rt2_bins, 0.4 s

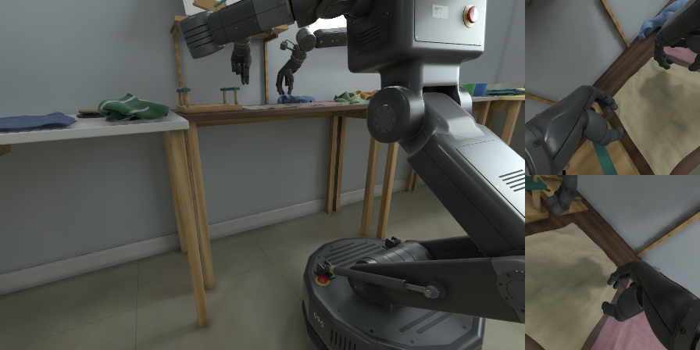R 582 44 845, 0 0 -100, 98 21 0, 34, tips 15 23 124, 24 72 125, 6 72 125, -10 40 66, -21 39 60. L 578 234 894, 0 0 -100, -97 24 0, 35, tips 15 -22 125, 24 -72 126, 6 -72 125, -10 -40 66, -21 -40 59. Base. Camera -452 625 848, 87 -38 -32, -41 -91 -3

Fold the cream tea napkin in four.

0 129 128 108 128 128 128 162 128 128 128 128 128 128 128 128 128 128 128 128 128 128 128 131 127 83 127 128 133 161 128 128 128 128 128 128 128 128 128 128 128 128 128 128 128 128 128 128
